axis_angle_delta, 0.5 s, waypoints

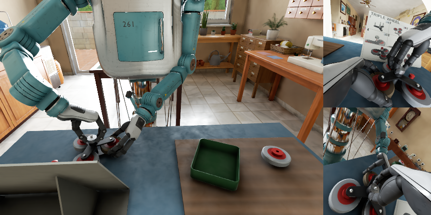R 423 -187 74, 0 0 -100, -16 99 0, 22, tips 16 29 124, 23 67 125, 6 64 125. L 410 -126 28, 10 -82 -57, -99 -12 0, 73, tips 15 1 126, 24 -86 126, 7 -88 125. Base. Camera 904 -17 437, -87 12 -48, 14 99 -1

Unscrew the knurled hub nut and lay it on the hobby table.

right position: 0.2 0.2 0.1; rotation: 0.00 0.00 1.00 48.0; gripper: 0.7; thumb: -0.2 1.3 -0.3; index: -0.1 -0.7 -0.2; middle: 0.1 -0.7 -0.3
left position: 0.0 0.1 0.0; rotation: -0.44 0.71 -0.55 0.1; gripper: 5.8; thumb: 0.1 -2.7 0.1; index: -0.1 1.3 -0.1; middle: -0.1 1.3 -0.1
base: 0.0 0.0 0.0
